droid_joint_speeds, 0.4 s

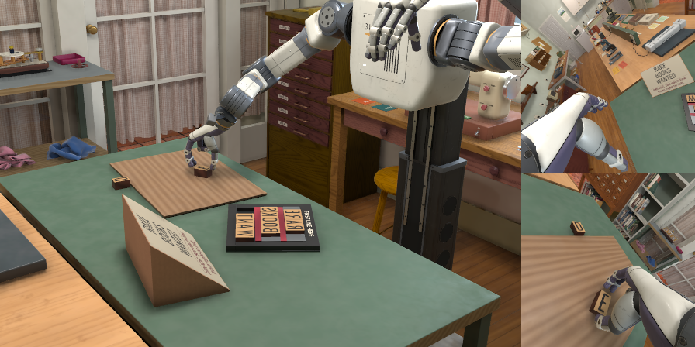R joints 15 54 -36 117 15 -103 103, 443 -371 45, 0 0 -100, 43 -90 0, 51, tips 15 14 124, 24 80 126, 7 80 125, -10 41 66, -22 39 59. L joints 115 70 -72 108 88 -98 37, 478 346 500, 0 0 -100, -100 0 0, 96, tips 15 12 123, 21 -106 124, 4 -106 125, -13 -107 122, -28 -104 102. Torso joints 798. Base. Camera 1408 1172 744, -56 -74 -37, -80 60 1

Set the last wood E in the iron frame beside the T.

[-0.02, -0.02, -0.02, -0.04, -0.03, 0.04, 0.01, 0.61, 0.000, 0.017, 0.000, 0.000, -0.024, 0.000, 0.000, -0.021, 0.000, 0.000, 0.000, 0.000, 0.000, 0.000, 0.000, 0.00, 0.00, 0.00, 0.00, 0.00, 0.00, 0.00, 0.00, 0.000, 0.000, 0.000, 0.000, 0.000, 0.000, 0.000, 0.000, 0.000, 0.000, 0.000, 0.000, 0.000, 0.000, 0.000, 0.000, 0.000, 0.000, 0.000]
